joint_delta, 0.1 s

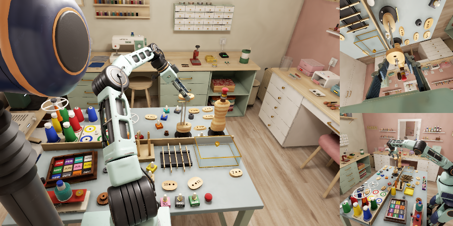R joints -18 57 -56 57 7 70 72, 657 -240 1152, -1 -63 -78, 100 -1 0, 55. Torso joints 420. Base. Camera -282 -54 1683, 82 -9 -57, -9 -100 3

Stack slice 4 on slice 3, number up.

R497504502512501487504490 B500500500
